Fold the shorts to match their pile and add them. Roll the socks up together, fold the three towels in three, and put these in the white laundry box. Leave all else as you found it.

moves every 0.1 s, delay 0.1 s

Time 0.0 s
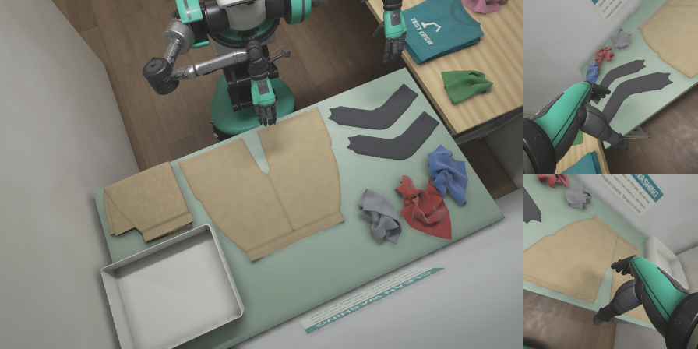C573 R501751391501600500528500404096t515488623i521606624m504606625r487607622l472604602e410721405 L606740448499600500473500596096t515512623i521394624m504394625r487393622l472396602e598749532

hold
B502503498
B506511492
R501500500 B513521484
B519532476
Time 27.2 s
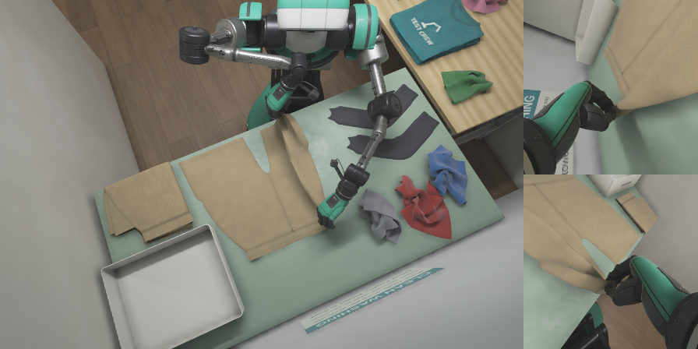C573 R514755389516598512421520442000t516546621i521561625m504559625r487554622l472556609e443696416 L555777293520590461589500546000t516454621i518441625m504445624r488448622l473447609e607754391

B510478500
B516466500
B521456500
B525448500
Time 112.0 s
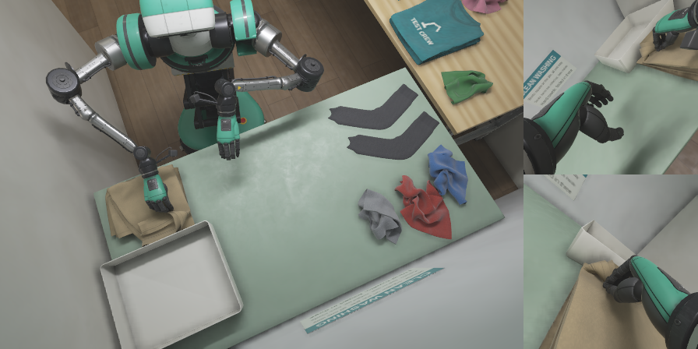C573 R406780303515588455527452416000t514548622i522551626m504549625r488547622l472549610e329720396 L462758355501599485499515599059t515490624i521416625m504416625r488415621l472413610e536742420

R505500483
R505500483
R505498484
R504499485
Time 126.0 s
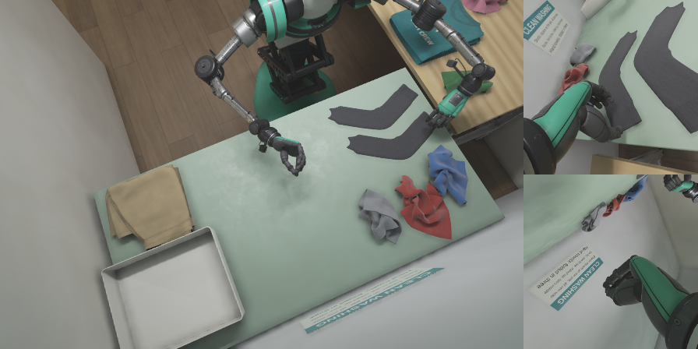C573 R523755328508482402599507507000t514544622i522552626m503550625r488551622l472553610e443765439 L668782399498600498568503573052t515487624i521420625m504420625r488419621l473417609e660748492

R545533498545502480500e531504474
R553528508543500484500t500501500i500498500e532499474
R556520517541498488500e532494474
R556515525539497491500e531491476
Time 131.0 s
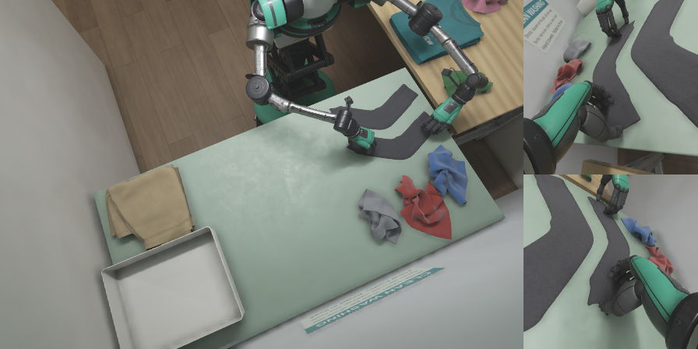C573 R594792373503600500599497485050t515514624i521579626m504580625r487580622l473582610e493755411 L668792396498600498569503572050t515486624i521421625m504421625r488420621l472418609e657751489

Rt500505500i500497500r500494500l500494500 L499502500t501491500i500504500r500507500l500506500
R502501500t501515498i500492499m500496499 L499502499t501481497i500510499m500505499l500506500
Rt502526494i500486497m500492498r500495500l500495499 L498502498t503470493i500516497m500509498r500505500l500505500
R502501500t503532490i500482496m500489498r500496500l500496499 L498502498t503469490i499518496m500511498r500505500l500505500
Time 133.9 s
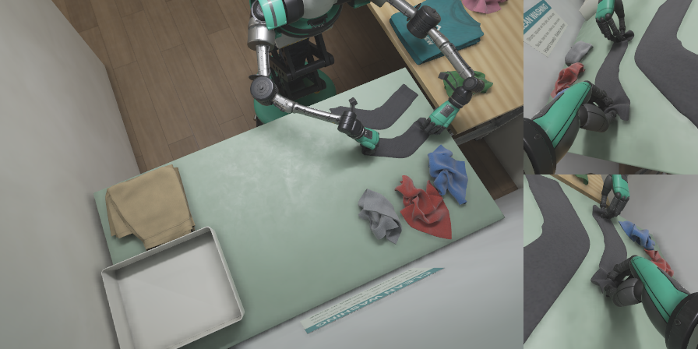C573 R599793373506600499599494485000t516547620i522559625m504558624r487555622l472558609e497755412 L664792392496600496569505572000t516454621i520440625m503444624r488446622l472444609e655752486

Rm500493497r500499500l500499500 L500500501m501508497r500501500l500501500
Lt503477487i498519492
Ri498481493m500492497l500499500 L500500500
Rt504523488 Lt503476487
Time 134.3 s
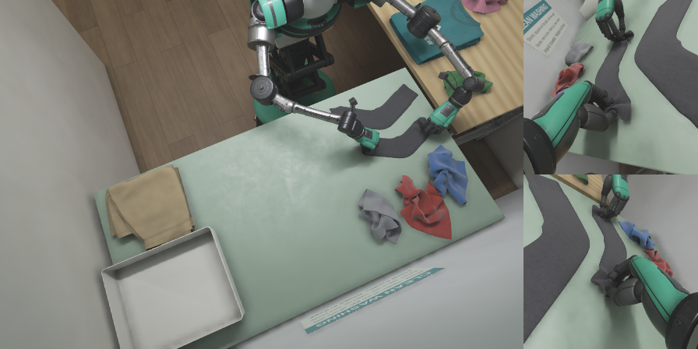C573 R599793373506600499599494485000t515547620i522559625m504558624r487554622l472557609e497755412 L664792392496600496569505572000t517454621i522441625m504444624r488447622l472445609e655752487

Ri499481492r500499500
Rl500499500
Rt504524487i499480492m501492497 Li498520492r500501500
Rt504524487
Rr500499500 L500501500
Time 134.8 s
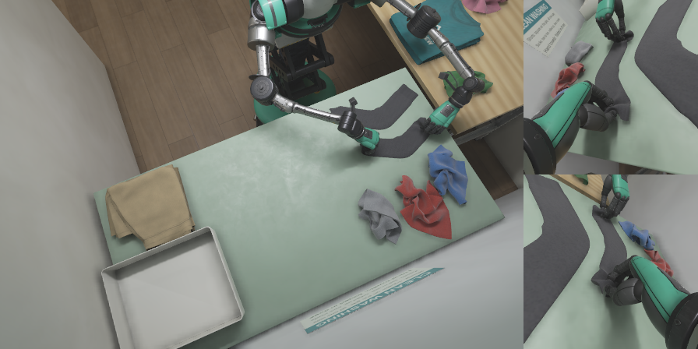C573 R599793373506600499599494485000t515546621i520559626m504558625r488553622l472555609e497755412 L664792392496600496569505572000t516454621i520440625m504444624r488447622l472445609e655752486

Rm501491496l500499500 Ll500501500
Rt505525487
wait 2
Ri501479491
hold
Rr500499500
R500496500 L500496500
R500490500 L500490500
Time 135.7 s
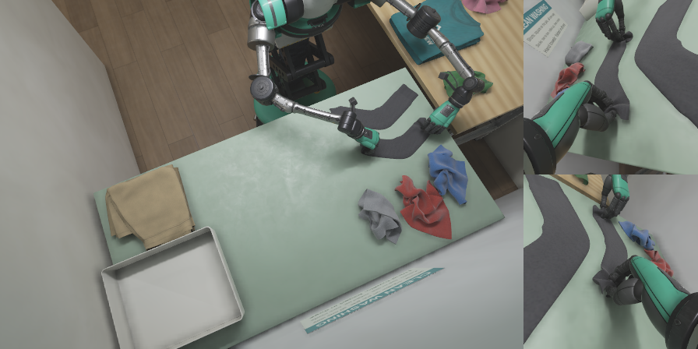C573 R599793373506600499599494485000t514547621i518560626m504558625r487552622l472554609e497755412 L664792392496600496569506572000t516454621i519440626m504444624r488448622l472446609e655752486

R499485501 L500486501
R498485503 L499485503
R498486504 L498485504
R499487505 L498486504e505494506
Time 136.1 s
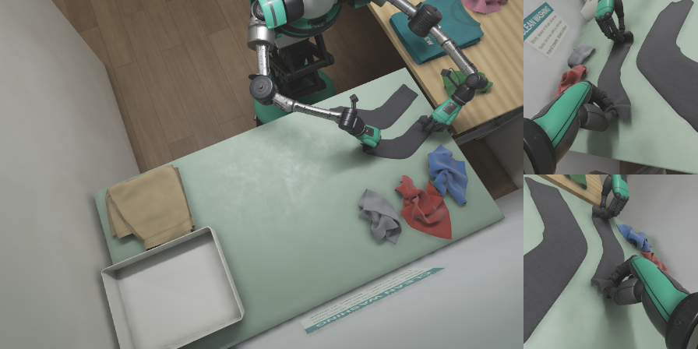C573 R599787373506600499599494485000t514547621i518560626m504558625r487552622l472554609e497754411 L664787393496600496569505572000t516454621i519440626m504444624r488448622l472446609e656751487

R498488505 L498488505m501508497e506494507
R497489505 L498489505
R497490507 L497490507
R496491510 L496490510
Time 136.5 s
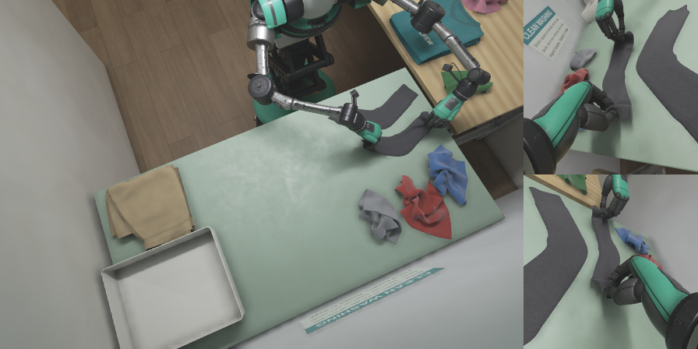C573 R598783375506600499599494485000t514547621i518560626m504558625r487552622l472554609e495752411 L663782395496600496569505572000t516454621i519440626m504445624r488448622l472446609e658749489

R494491514e488495500 L493491514
R491491518 L491491518
R489492521501500500500 L489492521
R488495523 L489494522
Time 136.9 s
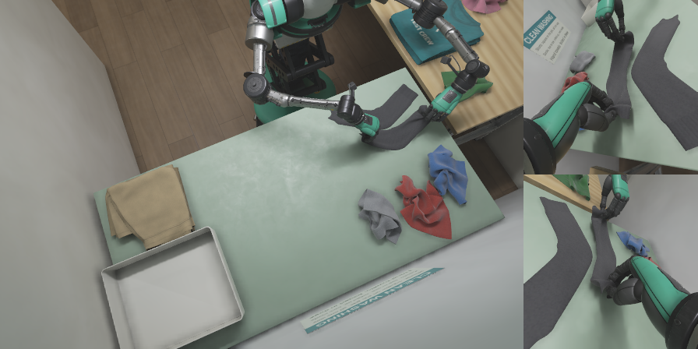C573 R595779381506600498599494485000t514547621i518560626m504558625r487552622l472554609e491750411 L660779401496600496569505572000t516454621i519440626m504445624r488448622l472446609e661749496

R489496522 L489495522500500501500
R490497521 L490496521
R490498520 L490498521
R490500520 L490501520
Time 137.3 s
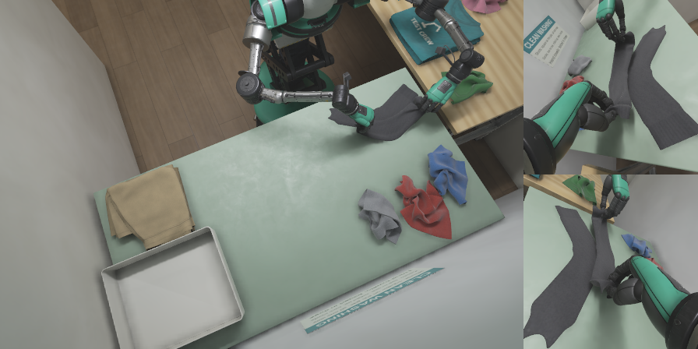C573 R591777389506600499599494484000t514547621i518560626m504558625r487552622l472554609e484751411 L656777408496600496569506572000t516454621i519440626m504445624r488448622l472446609e665750506

R490503520 L490503520
R491505520 L491504520500500500500
R491506519 L491506519
R491507518 L491507518
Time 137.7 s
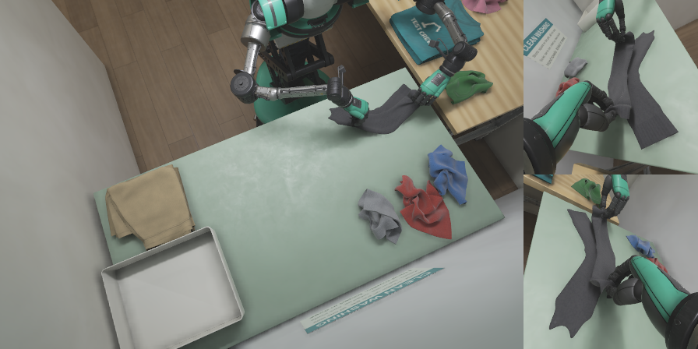C573 R587779398506600499599494484000t514547621i518560626m504558625r487552622l472554609e479752413 L651779417496600495569506572000t516454621i519440626m504445624r488448622l472446609e667751515

R492508515e489500503 L493508515
R494508513 L494508512
R496508509 L496508509
R497508507 L497507506
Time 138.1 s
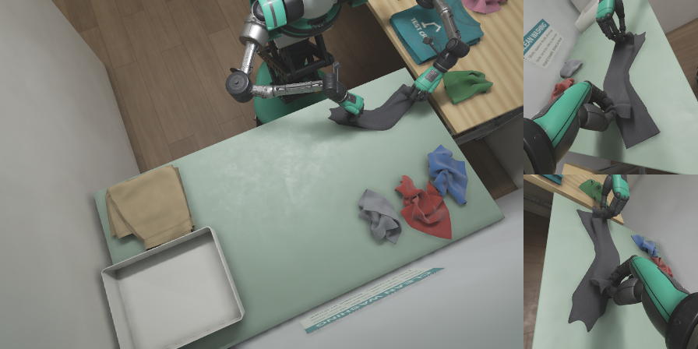C573 R584782404506600499599494484000t514547621i518560626m504558625r487552622l472554609e474753414 L648782423496600495569506572000t516454621i519440626m504445624r488448622l472446609e668751522

R498508505 L498508505e501497506
R498509504 L498509504
R498510503 L498510504
R498510503 L498511503
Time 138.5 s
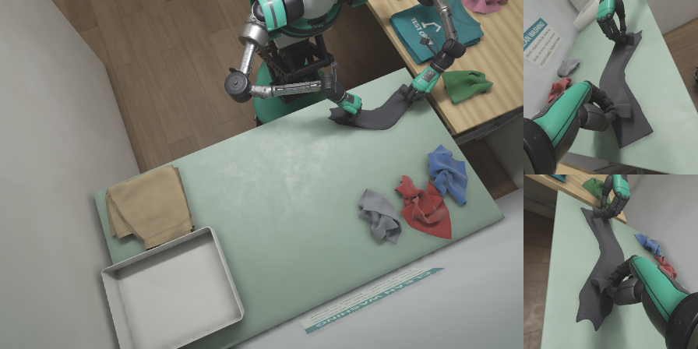C573 R583785405506600499599494484000t514547621i518560626m504558625r487552622l472554609e473754415 L648785425496600495569506572000t516454621i519440626m504445624r488448622l472446609e669750525

R498511503 L499511502
R499511502 L499511502
R500508501 L499508501
R500504500
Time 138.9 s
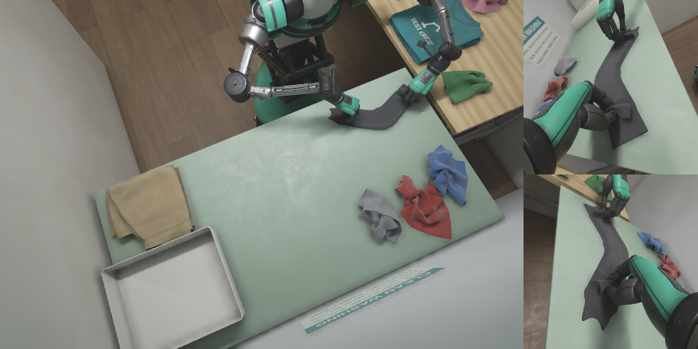C573 R582790406506600499599494484000t514547621i518560626m504558625r487552622l472554609e472756416 L647790426496600496569506572000t516454621i519440626m504445624r488448622l472446609e668751526

L500500500
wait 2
R500500501 L500500501
R499502502 L499502502
R499502502t505517491i502484494m501495497r500504500l500504501 L499502502t503483491i501515494m500503498r499496501l499496501
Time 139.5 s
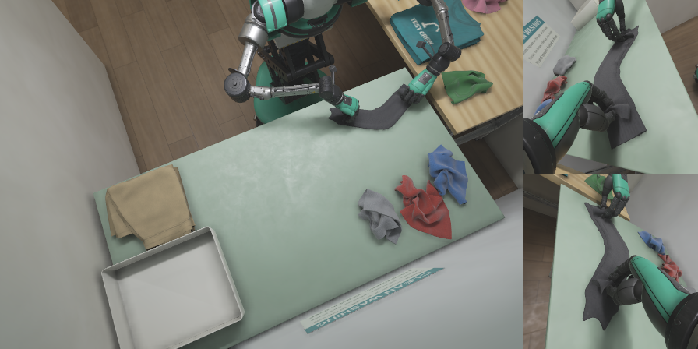C573 R582791406506600499599494484000t514547621i518560626m504558625r487552622l472554609e471756416 L647791426496600496569506572000t516454621i519440626m504445624r488448622l472446609e668751527

R499501502t502494500i503501499m500508500r499515501l498514502 L499501502t500506501i502498499m500490501r499484501l498485502
R499500502t501471503i502517500m500516500r500526501l499523501 Lt499528504i501482500m500477501r500473500l500476501
R498500502500500501500t500466503i500521499m500521500r500525499l500521500 L500500502501500499500t499534503i500481500m500480501r501480499l500479500
R497499501t500472502i500519500 L501500502t499528501i500482500m500485500
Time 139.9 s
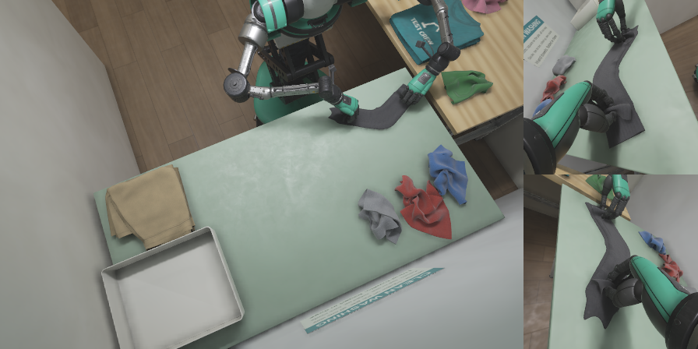C573 R582792407506600499599494484002t515544621i521560625m504562625r487561623l471563611e471757416 L647791427496600496569506572002t516456621i521439625m504439625r487438623l471436611e668751527

R497499501t500488500i500509500m500509500l502508498 L501499502t500512500i500492500m500493500r500494500l501492499
Ri500503500m500503500 L502499502i500497500
R497500501l501503499 L502500503l501497499
R497500500500500501500 L503500503
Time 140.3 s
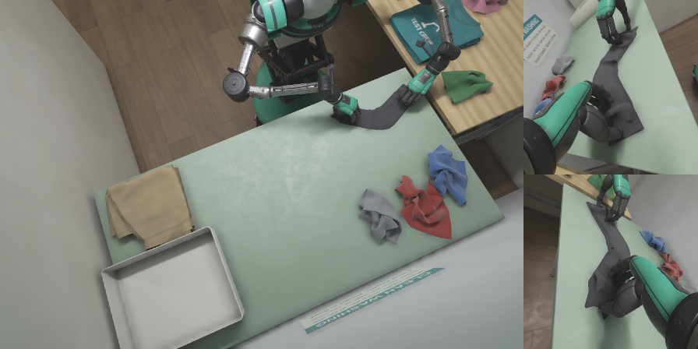C573 R581791408505600499599495485054t515512624i521582625m504581625r487582621l472582610e470756416 L647791427497600496569505572054t515488624i521419626m504419625r488420622l472418610e668751528

R496500500 L503500503
R497499500 L503499502501500499500
R496499500 L503500502
R496500501500500501500 L502500502
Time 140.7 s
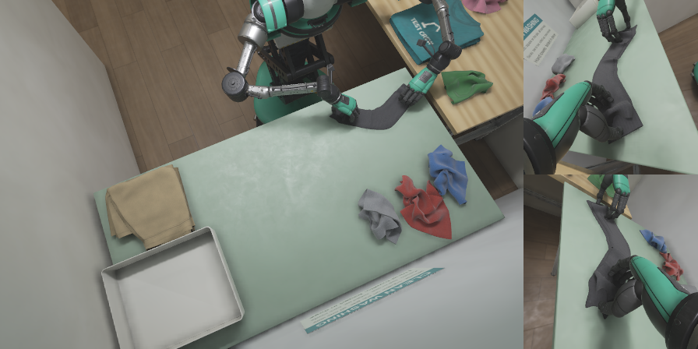C573 R579792408504600499599496484055t515512624i521582625m504581625r487582621l473584609e469756417 L649791428497600497569504572054t515488625i521419626m504419625r488419622l472416609e668751529

R495500501 L503500503
R496500501 L503499503
R496499500 L503499503
R495500501501500501500 L503500503501500499500
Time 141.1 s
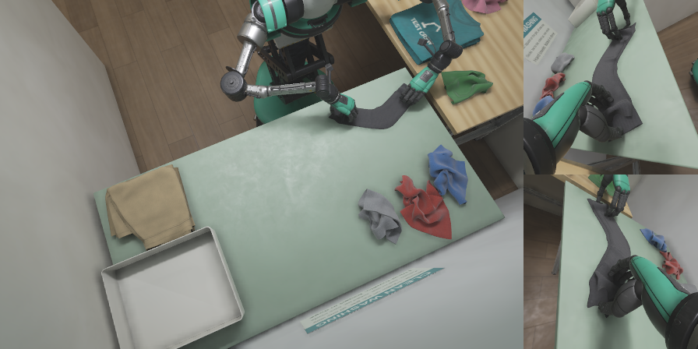C573 R578791408503600499599497484055t515512624i521582625m504581625r487582621l473584609e468756417 L650791429497600497569504572054t515488625i521418626m504419625r488419622l472416609e669750529

R495500501 L504500504
R495499501 L504499504
R494499501 L504499505
R493498501i500499500 L504499505
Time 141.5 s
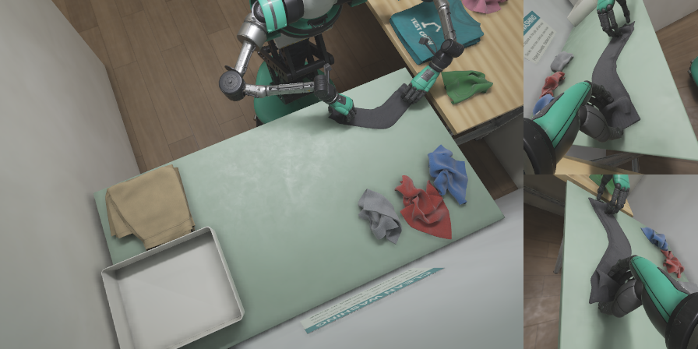C573 R576791408503600500599498484055t515512624i521582625m504581625r487582621l473584609e467755417 L651791431498600498569503572054t515488625i521418626m504419625r488419622l472416609e669750530

R492497501 L505498505
R493497501 L505496505
R493497501 L505496505
R495495501 L504493505
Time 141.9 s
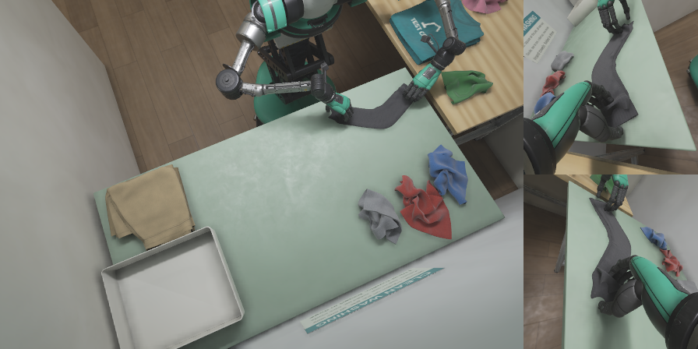C573 R573791408503600500599497484054t515512624i521581625m504581625r487582621l473584609e464755419 L653791433498600498569503572054t515488625i521418626m504419625r488419622l472416609e669749532

R496494501 L504490505
R497493501 L504485504
R497492501 L504480504
R497490501 L504475504
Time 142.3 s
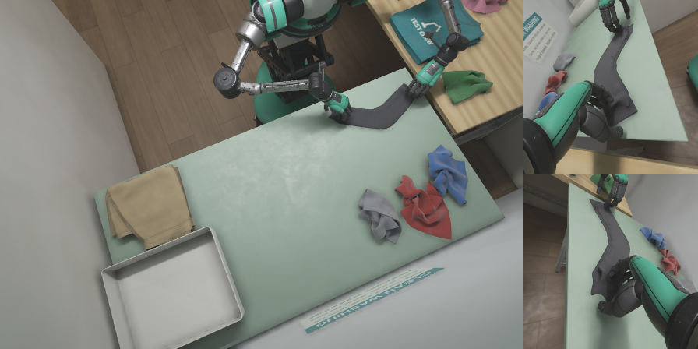C573 R571789409503600500599497484054t515512624i521581625m504581625r487582621l473584609e462754419 L655787435498600498569503572054t515488625i521418626m504419625r488419622l472416609e669747534

R498489501 L503472504
R499491500 L502479502
L501490501
hold
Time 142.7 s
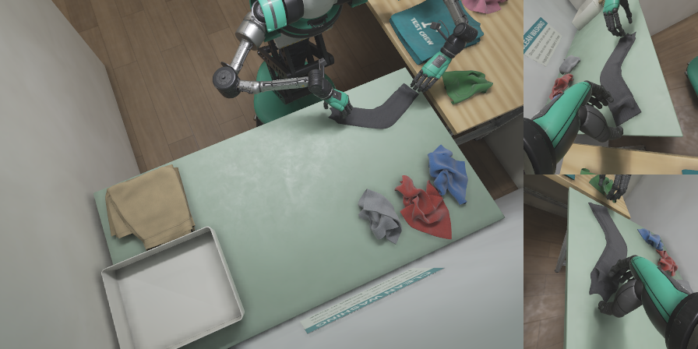C573 R570785409503600500599497484054t515512624i521581625m504581625r487582621l473584609e462752419 L656777436498600498569503572054t515488625i521418626m504419625r488418622l472416609e669745534

hold
R508502500t500501500i500499500m500499500r500499500l500499500
R514503499t500504500i500498500e513500494
R515505499t500509500i500496500m500498500
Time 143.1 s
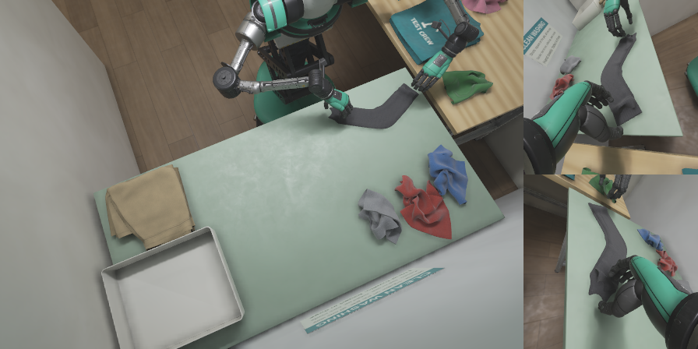C573 R571785409503600500599497484054t515512624i521581625m504581625r487582621l473584609e463753419 L656776436498600498569503572054t515488625i521418626m504419625r488418622l472416609e669745534

R511504499t500501500i500500501m500499500
R506506500t500498500i500501500
R502505500t500496500m500501500
R500506500
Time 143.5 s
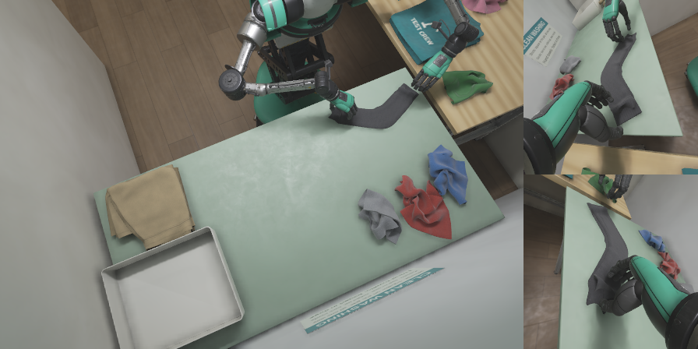C573 R576787408502600500599498484048t515517624i521579626m504580625r487581621l473583609e467753417 L656776436498600498569503572054t515488625i521418626m504419625r488418622l472416609e669745534

R500506500
R500506500
R500507500
R499507500
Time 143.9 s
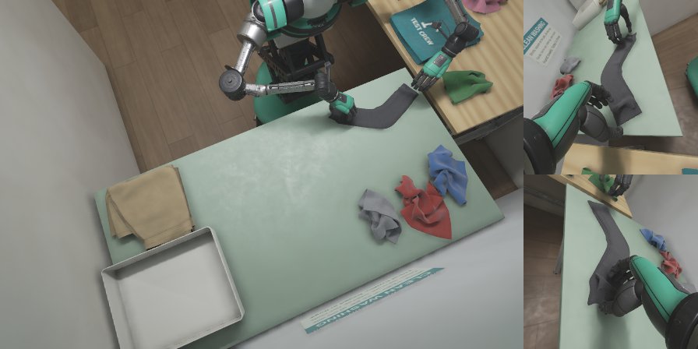C573 R576789408502600500599498484051t515514624i521580625m504581625r487581621l473583609e467754417 L656776436498600498569503572054t515488625i521418626m504419625r488418622l472416609e669745534

R499507500
R500506500
R500504500t500501500i500498500m500498500r500498500l500498500
R500503500t500505500m500499500r500494500l500494500
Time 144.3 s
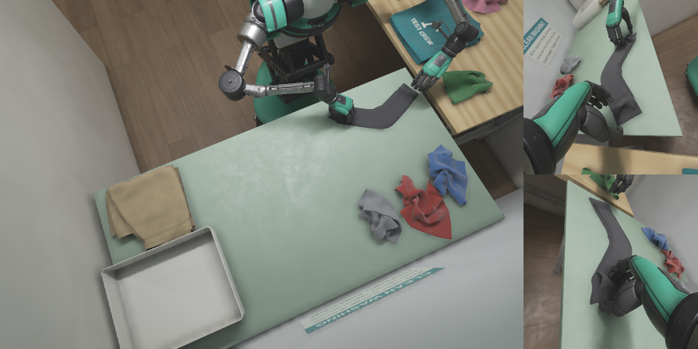C573 R576792408503600500599497484051t515514624i521580625m504581625r487581621l473583609e467755418 L656776436498600498569503572054t515488625i521418626m504419625r488418622l472416609e669745534

R501503500t500502500i500498500m500499501r500498500l500497500
Rt500505500i500497500r500495500l500496500
R501502500t501513498i500492499m500496500l500497500
R502502500t500502500i500497500m500496500r500498500l500498500
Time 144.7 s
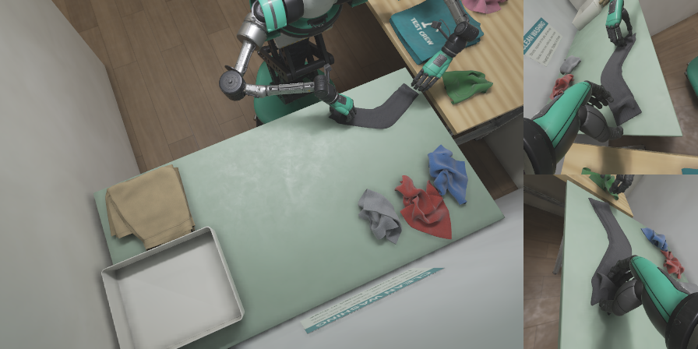C573 R577792408503600499599497484046t515517624i521578625m504578625r487577621l473578609e467756418 L656776436498600498569503572054t515488625i521418626m504419625r488418622l472416609e669745534

R502503500t500504499i500497500m500498500r500497500l500497500
R501502500500500500500t501513497i500492499m500495499r500496500l500496500
R501502500t500501501i500497501m500497501r500497500l500497500
R501502500m500497501
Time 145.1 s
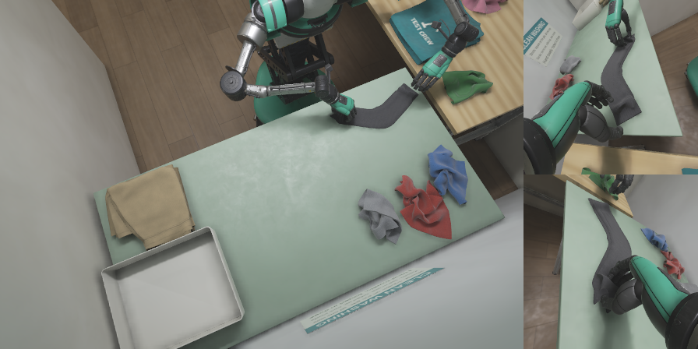C573 R578792408504600499599496484032t516526623i521572625m504574624r487572621l472574609e468756417 L656776436498600498569503572054t515488625i521418626m504419625r488418622l472416609e669745534

R502502500t499499501i500499500m500500501r500497500l500497500
Rt501517495i500492498m500496499r500495500l500496500
R502503500500500500500t500502500i500498500m500496500r500496500
R502502500m500497501
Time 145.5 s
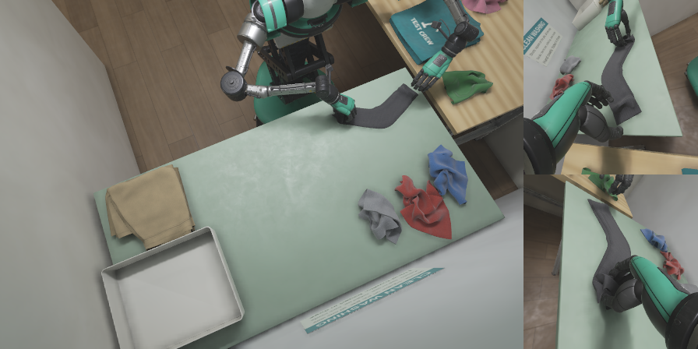C573 R578792408504600499599496484023t515531623i521567624m504570624r487568621l472570609e468756417 L656776436498600498569503572054t515488625i521418626m504419625r488418622l472416609e669745534

R501502500t499494502i500499501m500498501r500498500l500497500
R501502500t500497501i500502501m500500501r500498500
R502502500500500500500t501508498i500498500m500499500r500496500l500496500
Rt500501501i500500501m500500501r500498500l500498500
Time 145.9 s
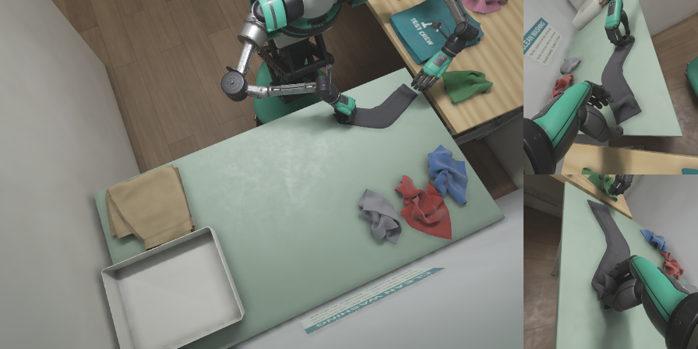C573 R579792408505600499599495484021t515529624i521564625m504566624r487565621l472567609e469756417 L656776436498600498569503572054t515488625i521418626m504419625r488418622l472416609e669745534

R502502500500500499500t500503501i500498501m500497501r500497500l500497500
R502502500i500498501m500497501
Rt500504500i500496501m500496501r500495500l500495500
R502503499t500506499i500496500m500496500l500495500
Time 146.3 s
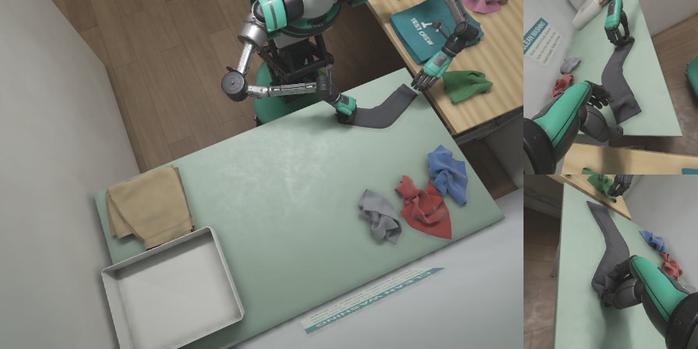C573 R580792408506600499599494484015t515532625i521561625m504563625r487562621l472564609e469757417 L656776436498600498569503572054t515488625i521418626m504419625r488418622l472416609e669745534

R503503499t500506500i500494500m500495500r500495500l500495500
R503503500t499505500i500494500m500495500r500495500l500495500
R502503500t499505500i500495500r500495500l500495500
R501503500t499507499i500494499m500496500r500495500l501495500
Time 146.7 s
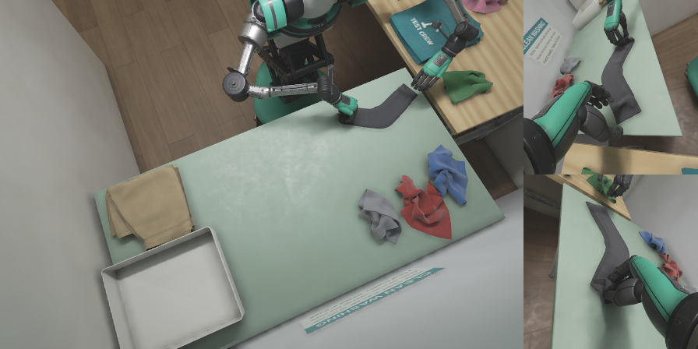C573 R581792408506600499599494485004t515537625i521554626m504557625r487556621l472558609e470757417 L656776436498600498569503572054t515488625i521418626m504419625r488418622l472416609e669745534

Rt500504499i500494498m500495500r500495500l501495500
R500502500i500498499m500495500r500495500l500495500
Rm500495500r500496500
Rt500507498m500499499
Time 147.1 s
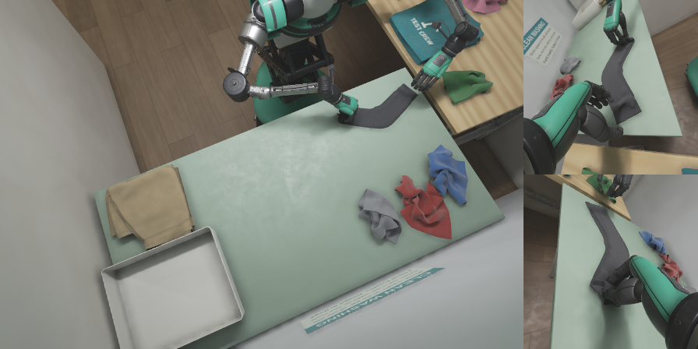C573 R582792408506600499599494484002t515536626i521552626m504553626r487550622l472551609e471757416 L656776436498600498569503572054t515488625i521418626m504419625r488418622l472416609e669745534

Rt501520493i499491497m500496498
Rt503532486i499484493m501493496
Rt504539480i498480490m501490495
hold
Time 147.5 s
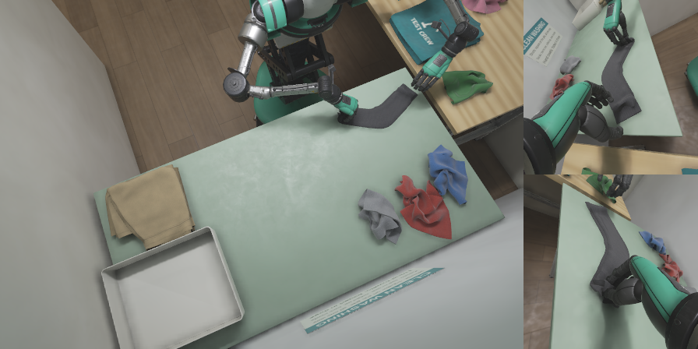C573 R582792407506600498599494484000t517537625i524552626m504553625r487547622l472549609e471757416 L656776436498600498569503572054t515488625i521418626m504419625r488418622l472416609e669745534

Ri494481491
hold
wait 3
R500500500501500502500
R500497500501500504500
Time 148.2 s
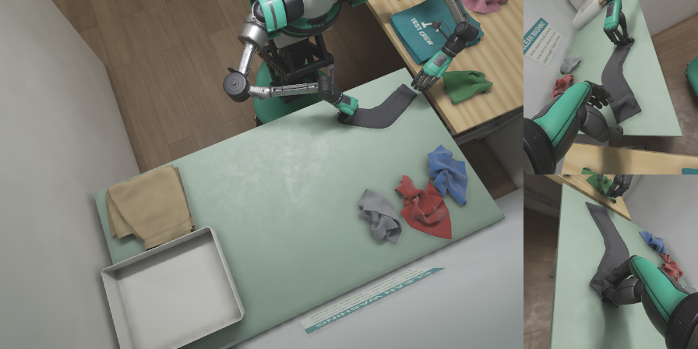C573 R582792408506600499599494484000t517538625i523552626m505553625r487547622l472549609e471757416 L656776436498600498569503572054t515488625i521418626m504419625r488418622l472416609e669745534

R501496500501500505500
R502494500501500505500
R502494499501500505500
R502494499501500506500i496479490
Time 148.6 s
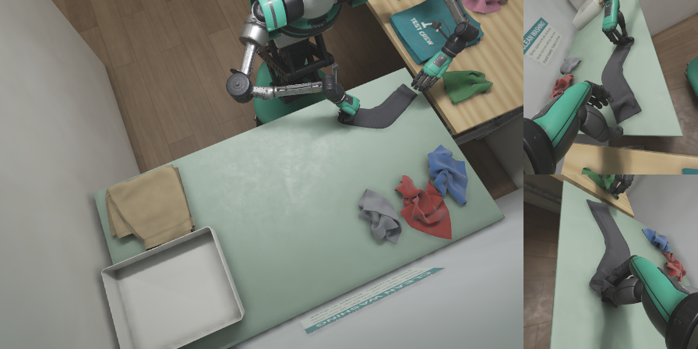C573 R582790408499600500599501484000t517539625i523553626m505553625r487547622l472549609e474755415 L656776436498600498569503572054t515488625i521418626m504419625r488418622l472416609e669745534

R502495500501500508500m500490495
R503494499501500510500
R504495499502500512500
R505495499502500513500
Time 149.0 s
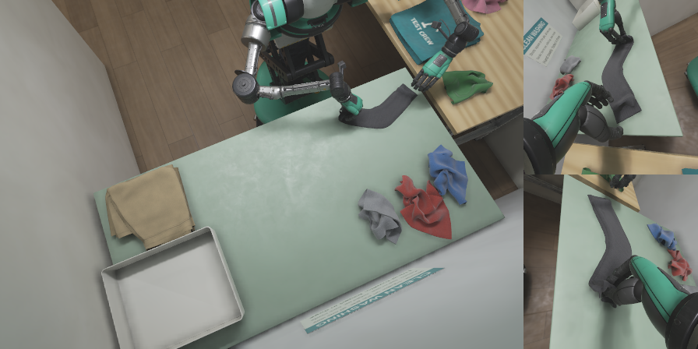C573 R583788407487599502598513485000t515539625i521553626m504552625r487547622l472549609e480753413 L656776436498600498569503572054t515488625i521418626m504419625r488418622l472416609e669745534

R506496499502500512500t504537481
R506496499501500512500
R506496499501500512500
R506496499502500512500e526487498
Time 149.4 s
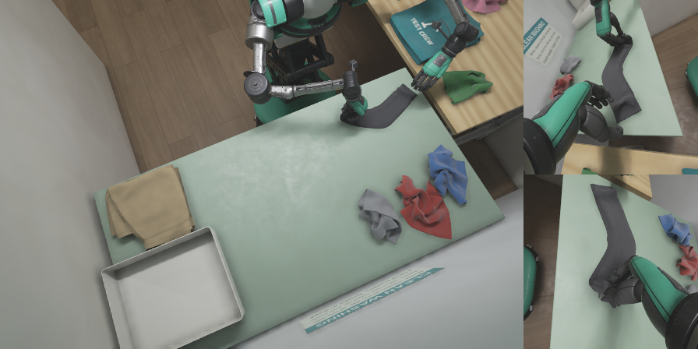C573 R584787407472596505595528485000t515539625i521553626m504552625r487547622l472549609e491749410 L656776436498600498569503572054t515488625i521418626m504419625r488418622l472416609e669745534

hold
R502499500
hold
R500499500499500500500
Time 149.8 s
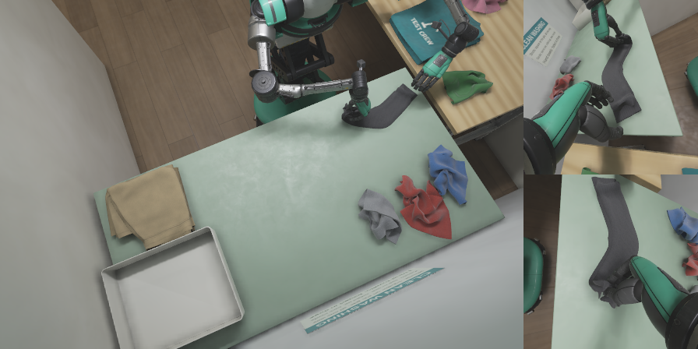C573 R585786407462592506591539486000t516539625i521553626m504552625r487547622l472549609e498746410 L657776436498600498569503572054t515488625i521418626m504419625r488418622l472416609e669745534

hold
R500500500500500501500
R502501500501500507500
R505502499502500513500
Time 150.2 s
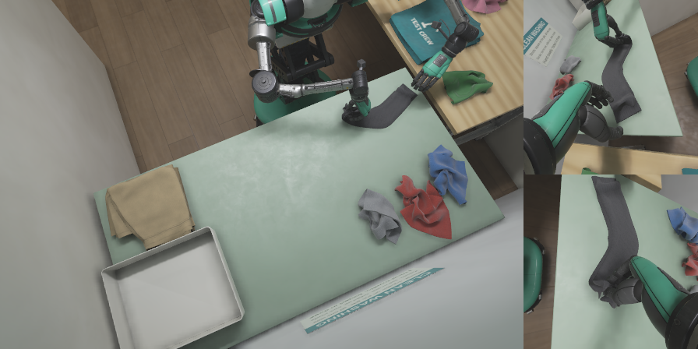C573 R585786407461592506591540486000t516539625i521553626m504552625r487547622l472549609e498746410 L656776436498600498569503572054t515488625i521418626m504419625r488418622l472416609e669745534

R507502499503500515500
R506503499503500516500
R505502498502500516500
R504503499502500516500
